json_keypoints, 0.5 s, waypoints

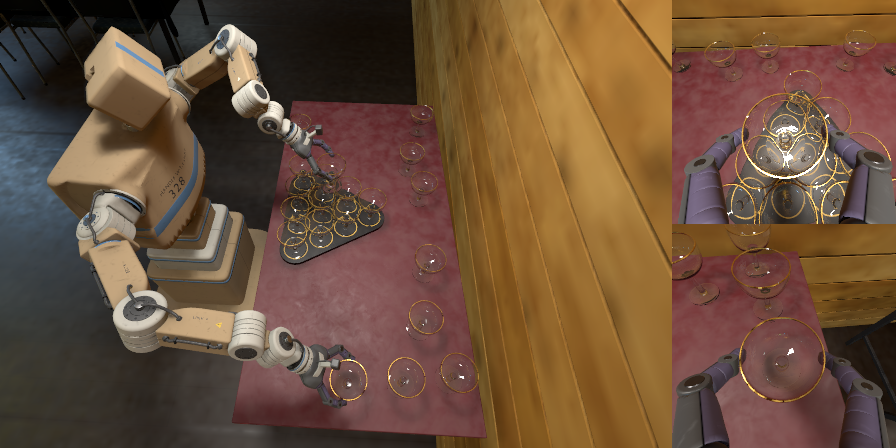R 637 -547 98, 66 -12 -74, -18 -98 0, 83, tips 0 -52 146, 0 48 147. L 560 51 219, 67 0 -74, 0 -100 0, 84, tips 0 52 146, 0 -49 147. Base. Camera 617 -687 1009, -3 55 -84, 100 5 0
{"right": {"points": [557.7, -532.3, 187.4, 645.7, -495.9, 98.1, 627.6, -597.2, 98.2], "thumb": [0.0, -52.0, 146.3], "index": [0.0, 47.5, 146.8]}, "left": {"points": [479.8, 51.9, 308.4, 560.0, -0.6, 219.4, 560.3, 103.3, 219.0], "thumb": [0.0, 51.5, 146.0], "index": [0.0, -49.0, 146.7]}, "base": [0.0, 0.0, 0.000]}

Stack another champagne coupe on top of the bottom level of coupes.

{"right": {"points": [547.7, -500.9, 244.6, 633.7, -469.5, 155.5, 620.3, -556.5, 155.4], "thumb": [0.0, -39.0, 146.2], "index": [0.0, 26.7, 144.8]}, "left": {"points": [479.1, 51.8, 308.9, 559.3, -13.7, 220.1, 559.6, 116.1, 219.6], "thumb": [0.0, 63.7, 145.9], "index": [0.0, -63.1, 146.7]}, "base": [-0.2, 0.2, 0.001]}
